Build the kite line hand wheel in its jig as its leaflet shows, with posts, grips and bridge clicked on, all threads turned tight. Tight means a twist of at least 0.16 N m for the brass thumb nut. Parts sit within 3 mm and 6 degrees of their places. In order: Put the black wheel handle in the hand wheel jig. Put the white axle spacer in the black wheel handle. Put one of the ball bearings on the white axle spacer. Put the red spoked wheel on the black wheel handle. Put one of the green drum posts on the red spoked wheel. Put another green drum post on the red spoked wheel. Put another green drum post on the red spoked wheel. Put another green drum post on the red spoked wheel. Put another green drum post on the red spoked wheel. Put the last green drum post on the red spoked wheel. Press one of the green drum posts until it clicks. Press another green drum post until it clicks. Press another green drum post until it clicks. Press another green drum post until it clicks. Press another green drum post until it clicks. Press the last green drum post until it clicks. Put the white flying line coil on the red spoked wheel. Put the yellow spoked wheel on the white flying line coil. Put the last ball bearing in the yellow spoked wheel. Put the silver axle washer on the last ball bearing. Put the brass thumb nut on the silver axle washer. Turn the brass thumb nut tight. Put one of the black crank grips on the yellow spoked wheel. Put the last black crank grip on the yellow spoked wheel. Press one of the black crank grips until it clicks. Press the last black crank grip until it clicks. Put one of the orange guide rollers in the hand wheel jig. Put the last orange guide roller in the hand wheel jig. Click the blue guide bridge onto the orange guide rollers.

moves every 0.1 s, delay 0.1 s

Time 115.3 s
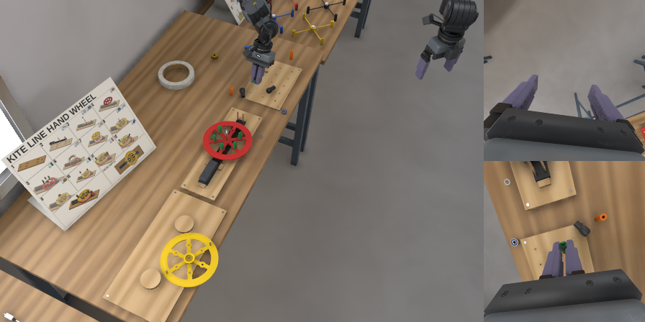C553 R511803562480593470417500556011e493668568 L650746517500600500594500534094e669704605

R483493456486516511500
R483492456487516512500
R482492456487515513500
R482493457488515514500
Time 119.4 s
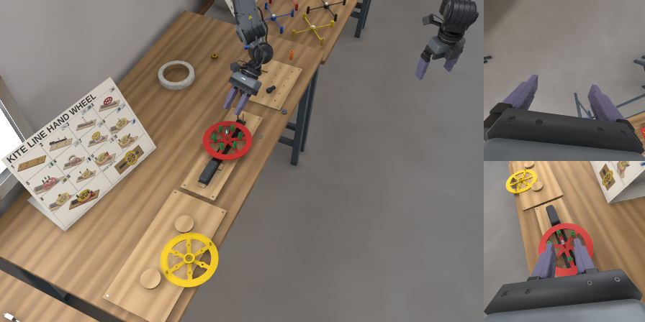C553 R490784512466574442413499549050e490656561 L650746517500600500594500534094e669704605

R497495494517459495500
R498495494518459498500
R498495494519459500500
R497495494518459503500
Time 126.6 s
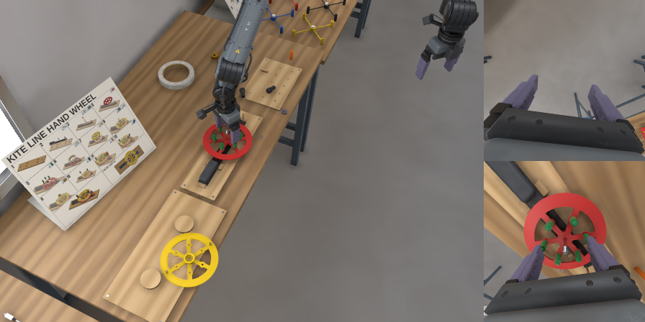C553 R487804504500600500441500581081e519681548 L650746517500600500594500534094e669704605

R512515511
R513516512e505508504
R513518512e509509502
Re511510501
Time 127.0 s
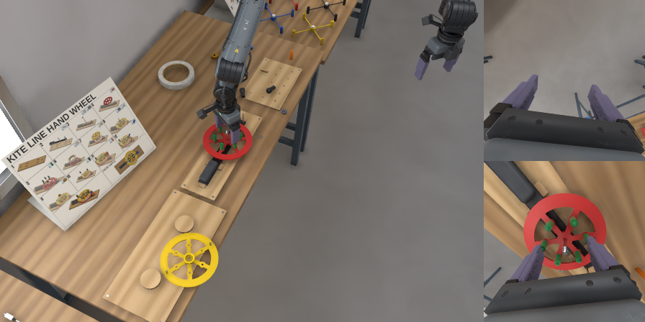C553 R487805504499600499441500581081e517681549 L649746517500600500594500534094e669704605

R513516512
R507509507
R500501502
R499497501
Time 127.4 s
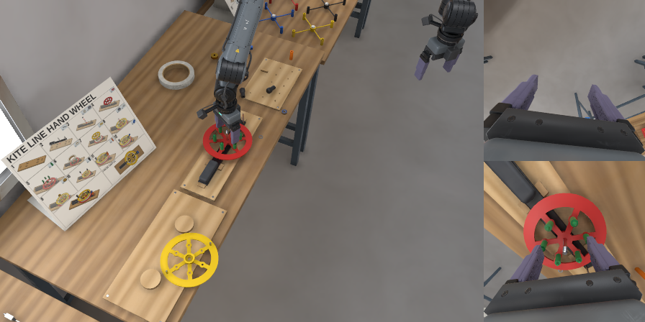C553 R487805504500600500441500581081e518681548 L650746517500600500594500534094e669704605

R499493500
R498493499
hold
hold
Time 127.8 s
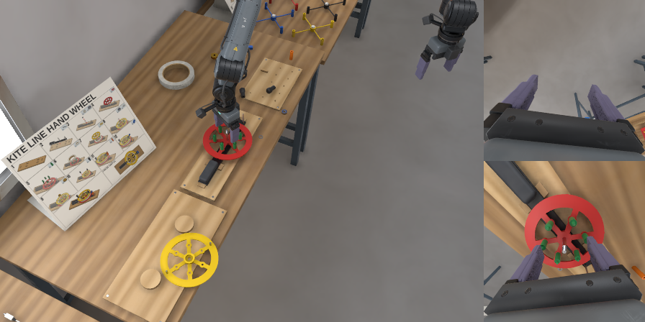C553 R487803504500600500440500580081e514678549 L650746517500600500594500534094e669704605

hold
R499486501
R499471501e459472517
R490468513500498500500
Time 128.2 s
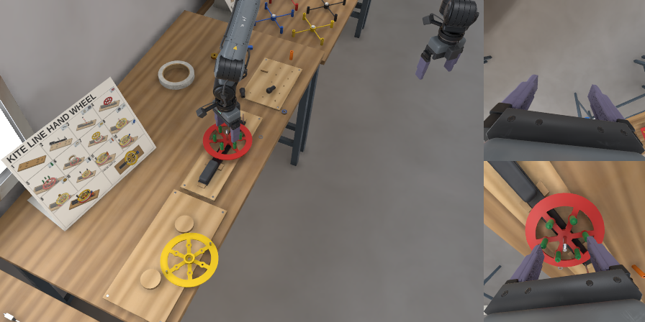C553 R488799505500600500440500580081e505672552 L651746517500600500594500534094e669704605

R483479533500495500500
R476491550500494500460
R473500556500493499460
R473505556500493499460
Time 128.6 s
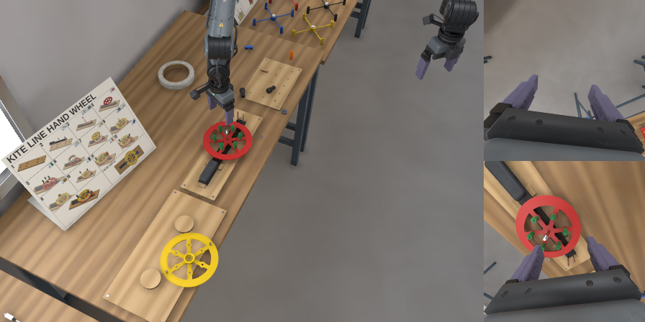C553 R479791520499600500435500576081e490659564 L650746517500600500594500534094e669704605

R473507556500493499500
R472506557500493500463
R472506557500493500500
R472506556500493500500
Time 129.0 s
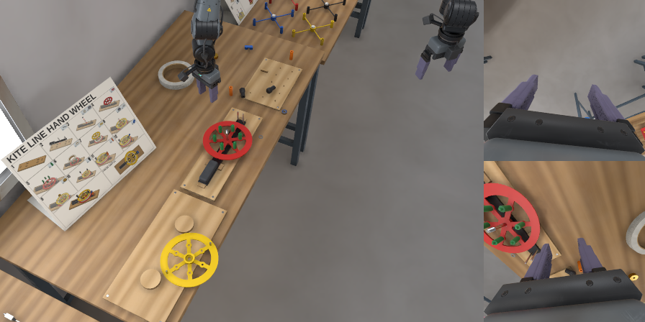C553 R467794545500600500427500568039e485654571 L650746517500600500594500534094e669704605

R472507556500493500500
R472507556500493500500
R473507556500493500500
R474506551500494500500
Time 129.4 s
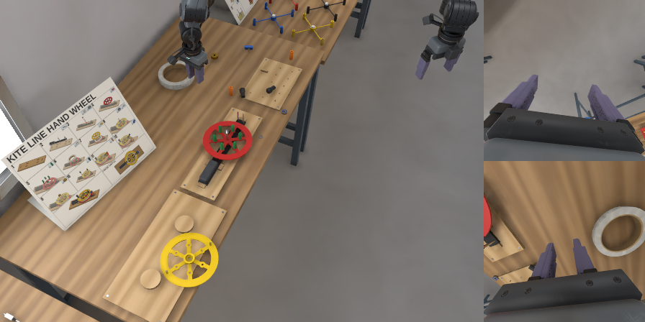C553 R454796570500600500420500560034e484657579 L650746517500600500594500534094e669704605

R478505545500494500500
R485503530
R493502513
hold
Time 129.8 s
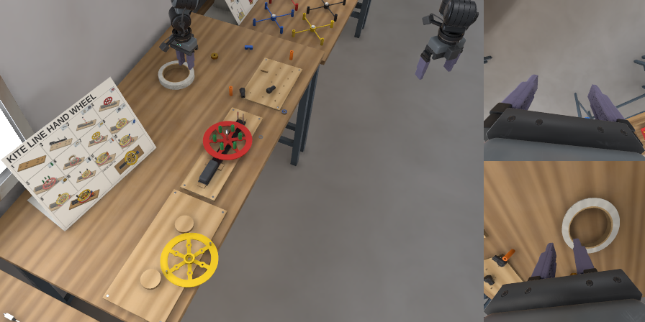C553 R446798586501600500416500554034e484661586 L650746517500600500594500534094e669704605

hold
R501500500500499500500
hold
hold
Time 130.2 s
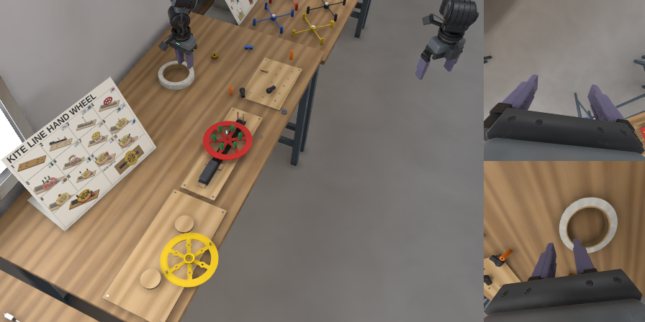C553 R446798586501600500416500554034e484661586 L650746517500600500594500534094e669704605

R500502500 L500502500
R500509500e500509499 L500509500e500509500
R500518501e500517499 L500518500e500518500
R500522501e500522500 L500522501e500522500
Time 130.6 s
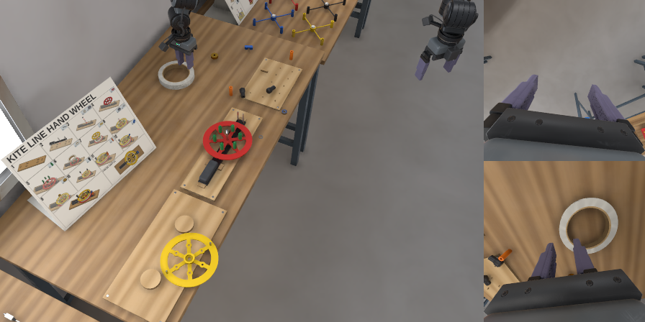C553 R446801586501600500416500554034e485666586 L650749517500600500594500534094e669708605

R500521500e500521500 L500521500e500521500
R500517499e499516499 L500517499e500520500
R500509500e499509499 L500509500e500512500
R499502500
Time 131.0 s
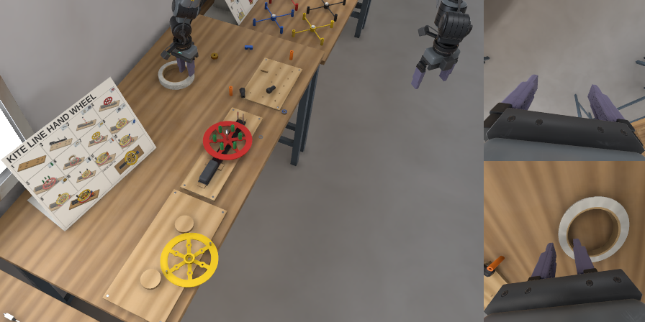C553 R446810586501600500416500554034e484673586 L650758517500600500594500534094e669716605

hold
hold
hold
R501514501500501501500
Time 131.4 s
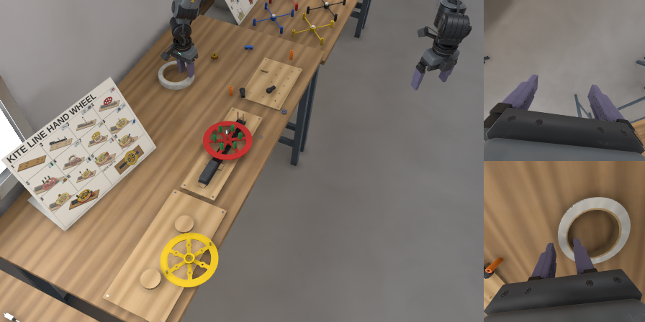C553 R446810586501600500416500554034e484673586 L650758517500600500594500534094e669715605

R501526501
R503526501
R500518500
R498509499 L499500499
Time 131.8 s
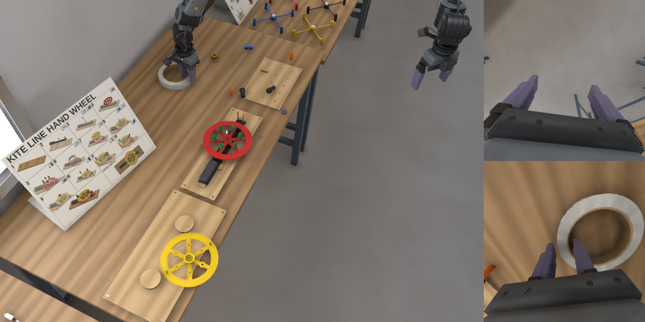C553 R447819587500600500416500554034e491686589 L650758517500600500594500534094e669716605

R500503500
hold
R500500500500500500466
hold
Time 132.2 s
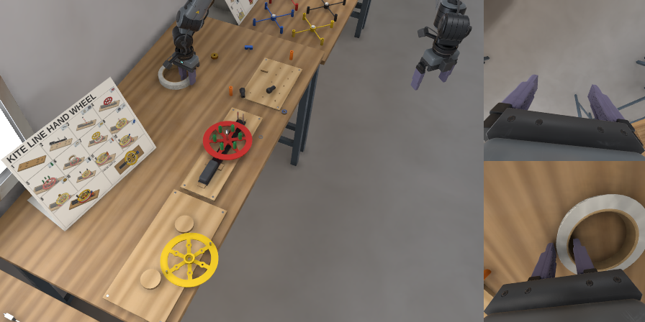C553 R446820586500600500416500554034e492687589 L650758517500600500594500534094e669715605

hold
hold
hold
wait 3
R500498500 L500498500
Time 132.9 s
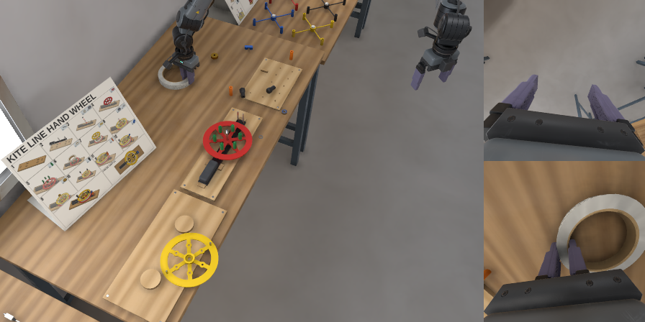C553 R446820586500600500416500554019e492687589 L650758517500600500594500534094e669715605

R500491500e499491500 L500491500e500491500
R499482500e500482500 L500483500e500482500
R499477500e499477500 L500478499e500478500
R500478500e499477499 L500479500e500479500
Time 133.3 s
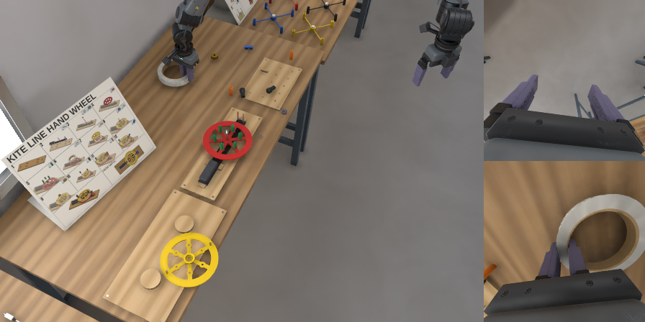C553 R446814586500600500416500554019e491680589 L650751517500600500594500534094e669709605

R500482501e502483500 L500483500e500481500
R500491500e503493501 L500491500e500488501
hold
hold
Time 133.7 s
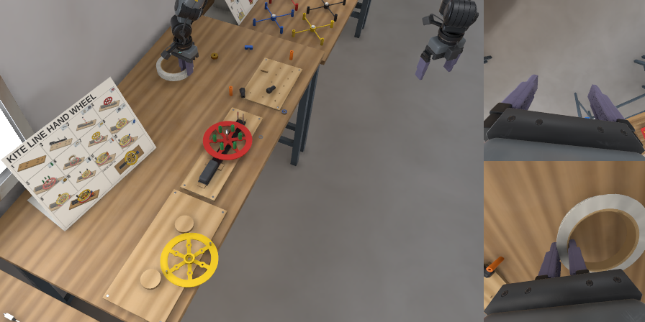C553 R447809587500600500416500554019e492676590 L650747517500600500594500534094e669704605

hold
hold
R509494488500494500500
R518488474500488500500
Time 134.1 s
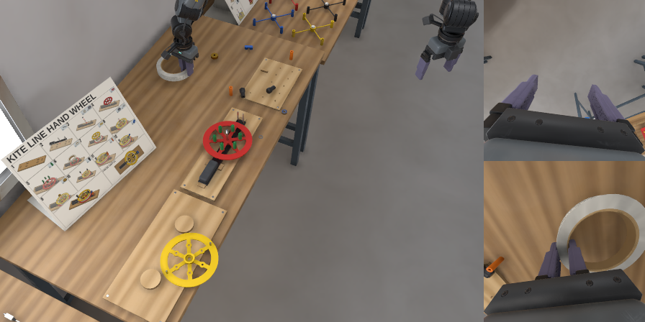C553 R448808585500600500414500551019e490673588 L650746518500600500594500534094e669704605

R523482462500484501500
R529480460501482500500
R531480459501481500500
R531480458500480500500
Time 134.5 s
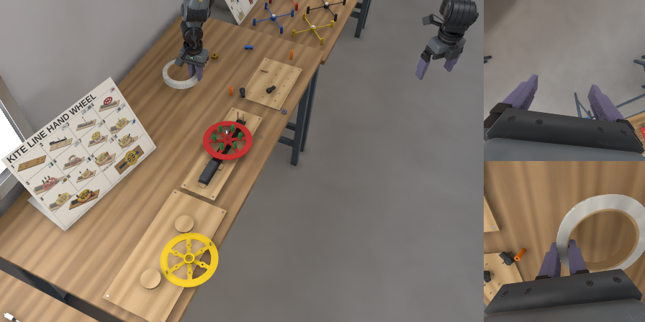C553 R460800568499600500404499527019e485658575 L650746517500600500594500534094e669704605

R531480457500480499500
R531480457501480499500
R530480457500480500500
R530480457500480500500
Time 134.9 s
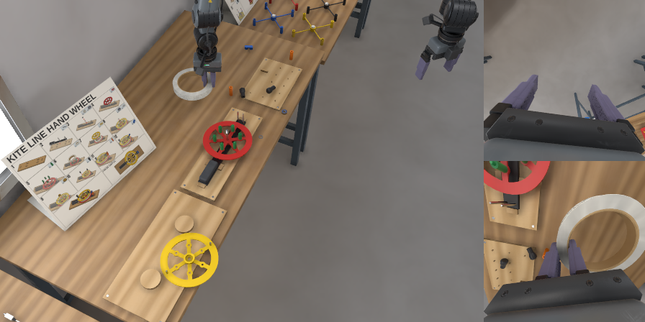C553 R474791549499600500400499496019e484649568 L650746517500600500594500534094e669704605

R531480458500481500500
R531480457500481500500
R531480457500480500500
R530481457500480500500
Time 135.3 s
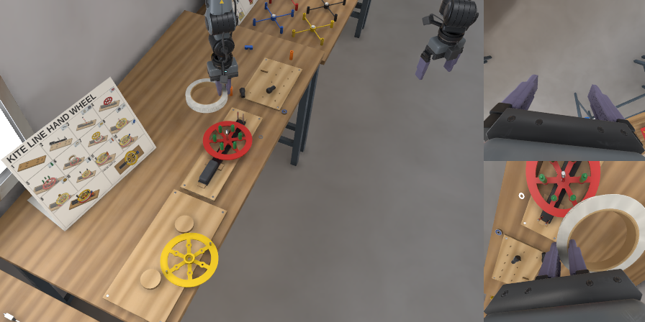C553 R488782530499600500406499466019e485645564 L650746517500600500594500534094e669704605

R531487458500481500500
R529498461500482500500
R519524474500488500500
R508547488500495501500
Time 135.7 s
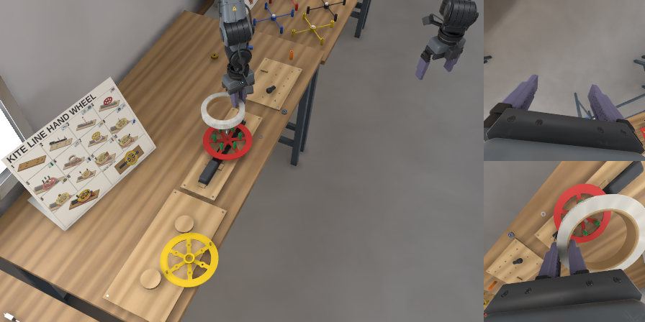C553 R499783514500600500418500443019e490654559 L650746517500600500594500534094e669704605

R503552498
R501543499
R499525500
R499510500
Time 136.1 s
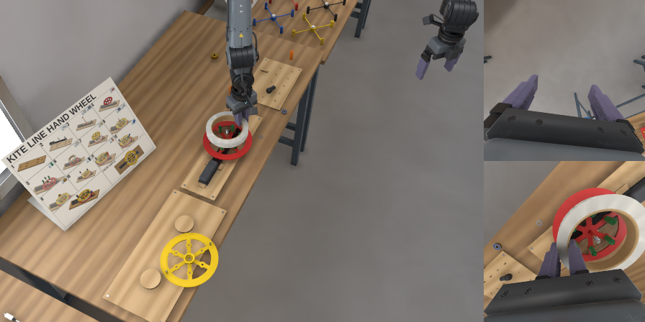C553 R500801513499600500418499442019e501670556 L650746517500600500594500534094e669704605

L499500500
hold
hold
hold
R500503500501500499500
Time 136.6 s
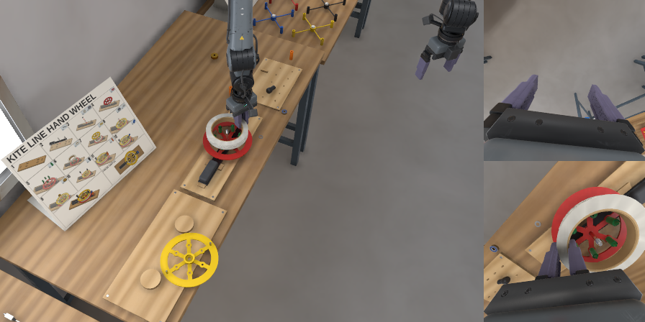C553 R500802513499600500418499443019e501670556 L650746517500600500594500534094e669704605

R500507501
R500507500
R499505500
R500505500
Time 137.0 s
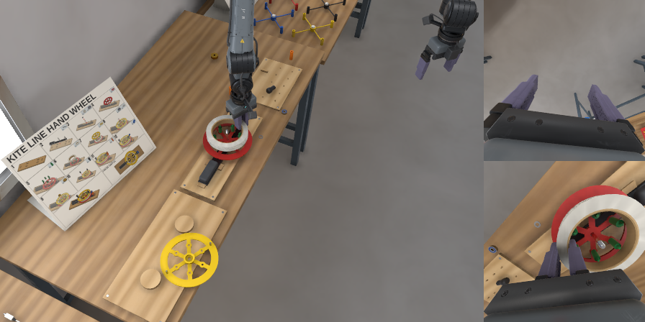C553 R500805513500600501418501443019e503673555 L650746517500600500594500534094e669704605

R500505500
hold
hold
hold
R499503499
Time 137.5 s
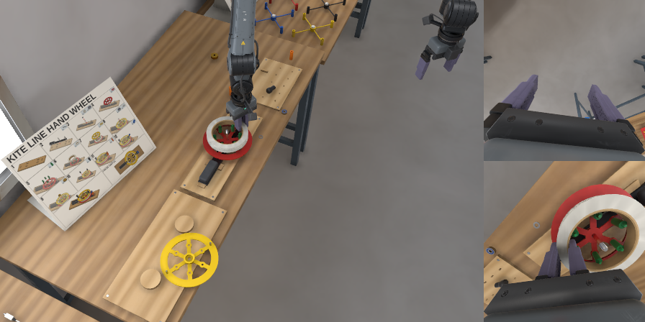C553 R500806513500600501418500443019e505674555 L650746517500600500594500534094e669704605

R499506499
R501507499
R500507499
R500507500
